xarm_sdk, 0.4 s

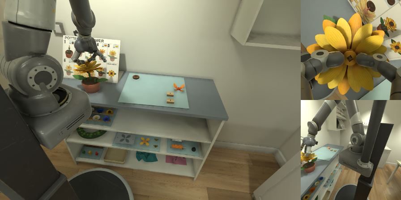R 473 254 199, 16 35 -92, 94 -34 4, 18, tips 0 -23 158, 30 106 170, 0 18 160, -30 106 171. Base. Camera -149 -453 608, 72 31 -62, 44 -90 5
arm.set_servo_cartesian([472.7, 254.0, 199.1, 177.7, -22.5, 71.0])
arm.set_gripper_position(100)
arm.move_thumb(0.0, -22.8, 158.1)
arm.move_index(30.3, 106.3, 170.2)
arm.move_middle(0.0, 18.3, 160.2)
arm.move_ring(-30.3, 106.4, 170.6)
base.move(0.0, 0.0, 0.0)

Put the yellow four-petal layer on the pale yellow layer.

arm.set_servo_cartesian([472.7, 253.9, 184.5, 177.7, -22.5, 70.9])
arm.set_gripper_position(18)
arm.move_thumb(0.0, -20.2, 157.1)
arm.move_index(30.3, 106.7, 170.0)
arm.move_middle(0.0, 13.8, 158.1)
arm.move_ring(-30.3, 106.7, 170.4)
